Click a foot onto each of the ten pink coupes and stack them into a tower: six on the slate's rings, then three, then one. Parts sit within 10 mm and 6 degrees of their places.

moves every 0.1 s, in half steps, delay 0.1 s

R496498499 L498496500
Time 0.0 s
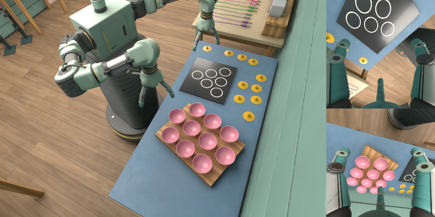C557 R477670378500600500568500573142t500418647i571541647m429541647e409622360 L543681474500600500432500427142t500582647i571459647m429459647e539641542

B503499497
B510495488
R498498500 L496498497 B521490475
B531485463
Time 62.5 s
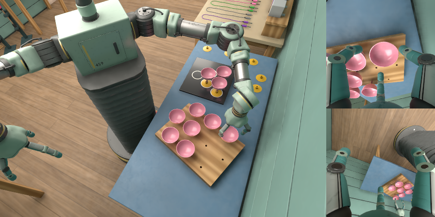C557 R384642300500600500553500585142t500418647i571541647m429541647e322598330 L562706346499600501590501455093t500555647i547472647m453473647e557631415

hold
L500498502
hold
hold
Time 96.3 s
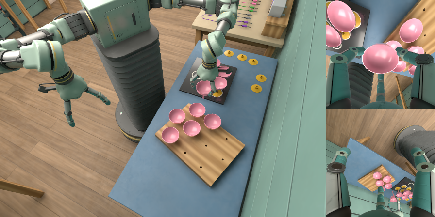C557 R420642351500600500538500593142t500418647i571541647m429541647e354598371 L538684401500600500542500409078t500546646i541476646m459477646e562623469

B485512509
hold
hold
hold
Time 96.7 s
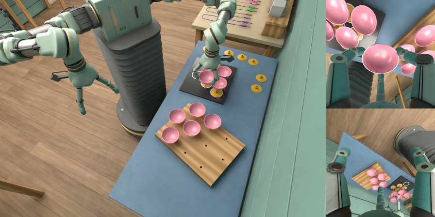C557 R423642357500600500536500593142t500418647i571541647m429541647e357598375 L541685410500600500544500410078t500546646i541476646m459477646e563623476

hold
hold
hold
hold
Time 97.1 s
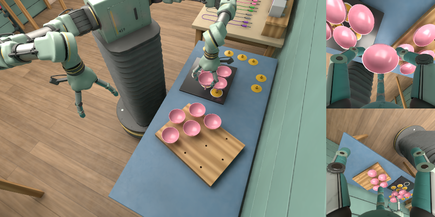C557 R423642356500600500536500593142t500418647i571541647m429541647e356598375 L540685408500600500544500410078t500546646i541476646m459477646e563623476

hold
hold
hold
hold
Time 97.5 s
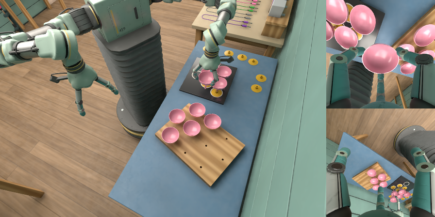C557 R423642356500600500536500593142t500418647i571541647m429541647e356598375 L540685409500600500544500410078t500546646i541476646m459477646e563623476

hold
hold
L514498521500504500500
L533498541500510500500
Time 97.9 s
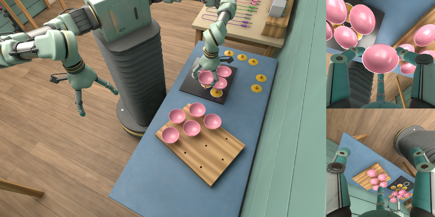C557 R423642357500600500536500593142t500418647i571541647m429541647e356598375 L540684409500600500544500410078t500546646i541476646m459477646e563623477

L558498570500518500500i483510497m518509497
L575498591500524500500
L585498603500526500500
L588498608500528500500
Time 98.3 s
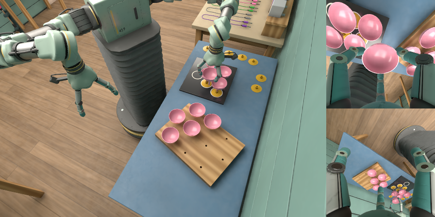C557 R423642356500600500536500593142t500418647i571541647m429541647e356598375 L550685420500600500535500406078t500546646i541476646m459476646e568622491

L590500608500528500500
L590498608500528500500
L588500608500528500500
L588498608502528500500
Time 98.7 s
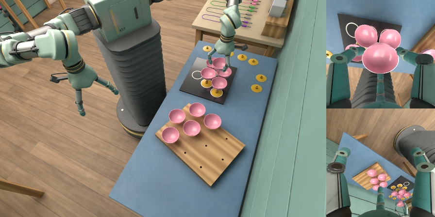C557 R423642357500600500536500593142t500418647i571541647m429541647e356598375 L565685437500600500519500402078t500546646i541477646m459476646e572621510

L588498606502528500500
L590498606500528498500i482509497m517511497
L588498606500528498500
L588498608500530498500
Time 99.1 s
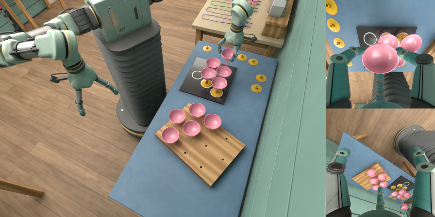C557 R423642357500600500536500593142t500418647i571541647m429541647e356598375 L580685454500600500503500400078t500546646i541476646m459476646e571621527

L588498608500530500500
L588500608500530500500
L588498606500528500500
L586498605502528498500
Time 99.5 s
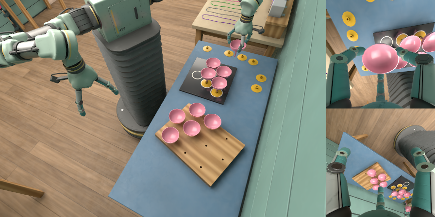C557 R423642357500600500536500593142t500418647i571541647m429541647e356598375 L595685472500600499487499401078t500546646i541476646m459477646e569622539

L586500605502528498500
L585506603500528498500
L578528594500528500500
L566550581500528500500
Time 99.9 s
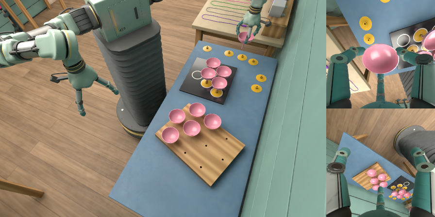C557 R423642357500600500536500593142t500418647i571541647m429541647e356598375 L609686488500600500471500404078t500546646i541476646m459477646e567623546

L543564555502524500500
L522562533500518498500
L508542514
L499520504
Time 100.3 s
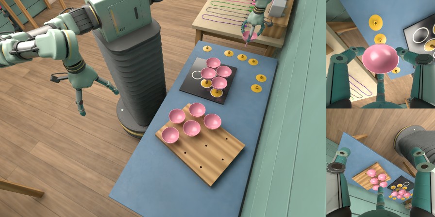C557 R423642357500600500536500593142t500418647i571541647m429541647e356598375 L617696497499600500459500409078t500546646i541476646m459477646e567626546

L498502502500502498500
hold
hold
hold
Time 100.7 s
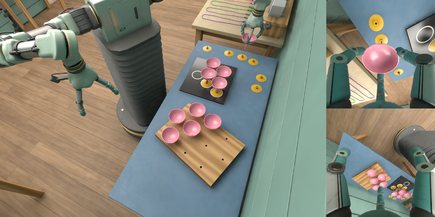C557 R423642357500600500536500593142t500418647i571541647m429541647e356598375 L617698498500600500458500409078t500546646i541476646m459477646e567626546

L496498499
hold
hold
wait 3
L498520498
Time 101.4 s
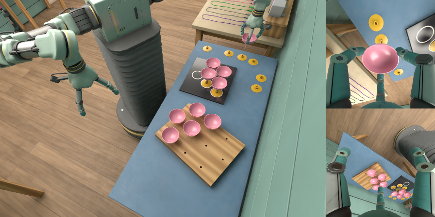C557 R423642357500600500536500593142t500418647i571541647m429541647e356598375 L617698498500600500458500409078t500546646i541476646m459477646e567626546

L497544495502500500500
L497564495
L497566495
L498552498502500498500
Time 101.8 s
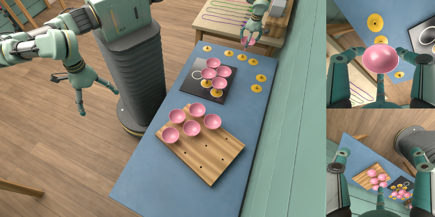C557 R423642357500600500536500593142t500418647i571541647m429541647e356598375 L617705497500600501458501409078t500546646i541476646m459477646e567628544

L498534500
L498520502
L498514502
hold
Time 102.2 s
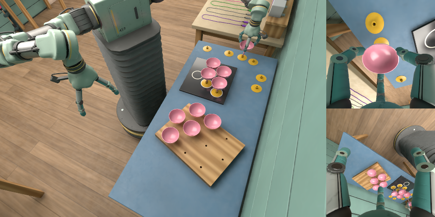C557 R423642357500600500536500593142t500418647i571541647m429541647e356598375 L617712497500600502458502409078t500546646i541476646m459477646e568630542

hold
hold
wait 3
L494494499
hold
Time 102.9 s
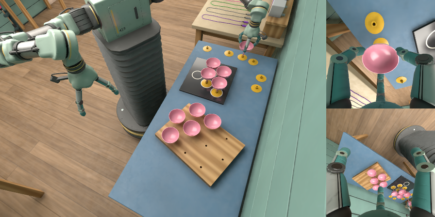C557 R423642357500600500536500593142t500418647i571541647m429541647e356598375 L617713497500600502458502409078t500546646i541476646m459477646e568630542

hold
hold
L498504500
L498510500t500490499i487506498m513508498
L498512502t500497500i495502500m505503500
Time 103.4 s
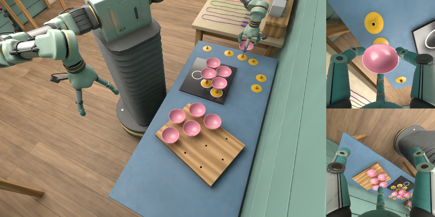C557 R423642357500600500536500593142t500418647i571541647m429541647e356598375 L617713497501600502458502409078t500546646i541476646m459477646e568631541

L498512502t500501500i501500500m499500500e504498487
L497526504498500502500t500502500i502499500m498499500
L500548502496500501500t500502500i502499500m498499500
L500572502t500502500m499499500
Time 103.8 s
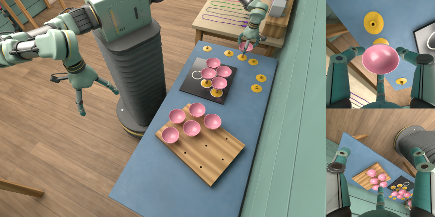C557 R423642357500600500536500593142t500418647i571541647m429541647e356598375 L617717497500600502458501409081t500548646i542476647m457476647e569631540

L498586502
L497580504
L497566504
L497550506
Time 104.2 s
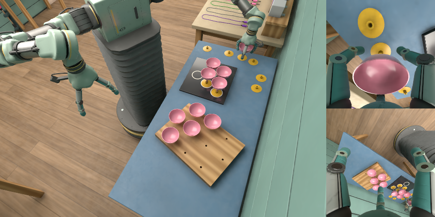C557 R423642357500600500536500593142t500418647i571541647m429541647e356598375 L617729497499600500458500409083t500550646i543475647m457475647e569636536

L497540506t500504500i504498500m497498500
L496540509t500505500i504498500m497498500
Lt500504500i503498500m497498500
L499514506t500502501
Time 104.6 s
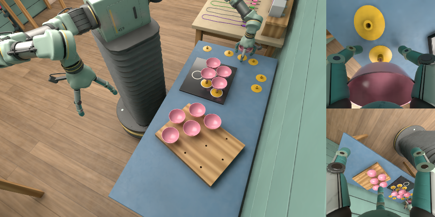C557 R422642357501600500536500593142t500418647i571541647m429541647e356598374 L617733497501600499459500409096t500556646i549472646m452472646e569639534

L498486502i499500501
L498450500t500497501i497502501m503501501
L498416500t500491500i491506500m509505500
L496394501i491505500m509505500
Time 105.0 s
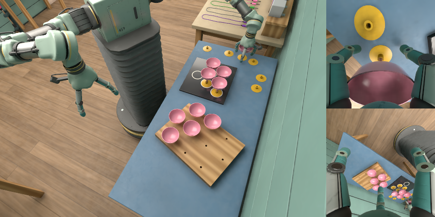C557 R424642356500600500536500593142t500418647i571541647m429541647e357598374 L617730497500600500458500409095t500556647i548472647m452472647e569635537

L493396503t500493500i492504500m508505500
L494428501t500504500i504497500m496498500
hold
hold
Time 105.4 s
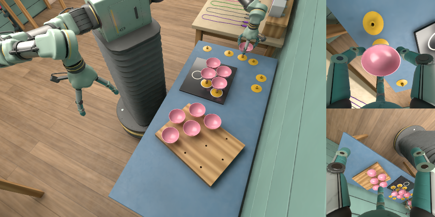C557 R423642357500600500536500593142t500418647i571541647m429541647e356598375 L617715497500600500458500409084t500551647i543475647m457475647e568631541

Lt500495500i496503500m504503500
Lt500490500i496503500m505503500
Lt500495500i496503500
Lt500495500i496502500m504502500
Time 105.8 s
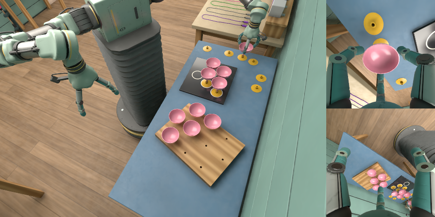C557 R423642357500600500536500593142t500418647i571541647m429541647e356598375 L617715497500600500458500409080t500547647i543476647m458476646e568631541

L496494501t500500499i496502500m501500500
Lt500497500m504502500
Lt500492499i490506499m510506499
Lt500486498i484509497m517510497
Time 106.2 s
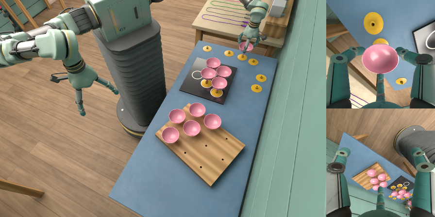C557 R423642357500600500536500593142t500418647i571541647m429541647e356598375 L617715497500600500458500409078t500546647i541476647m459476647e568630541

L498494502t500486497i482510496m518511496
L496474501500498500500
L492450497500494500500m517510496
L476436477498484498500
L453438457500476500500
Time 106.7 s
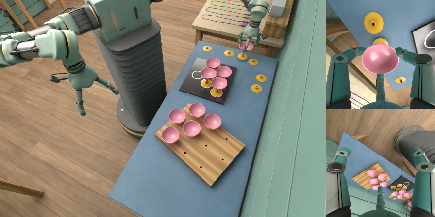C557 R423642357500600500536500593142t500418647i571541647m429541647e356598375 L617711497500600500460500409075t500544646i540477646m460477646e568629543

L427454432500470500500
L410468416500466500500
L399478406500464500500
L398482404500462500500e513492462
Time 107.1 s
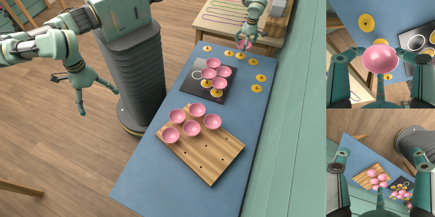C557 R423642357500600500536500593142t500418647i571541647m429541647e356598375 L605704486500600500476500403075t500544646i540477646m460477646e568627543

L398482404500462500500e515492450
L401484407500462500500e514492446
L414486423500468500500e512496447
L435490441500474502500e510498455
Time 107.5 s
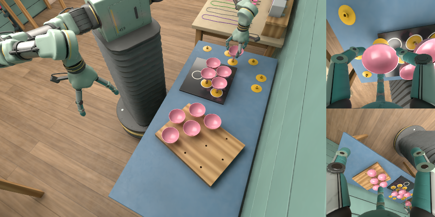C557 R423642357500600500536500593142t500418647i571541647m429541647e356598375 L589701470501600500497500400075t500544646i540477646m460477646e570626535

L462492465
L479494482
L491496496498498500500
hold
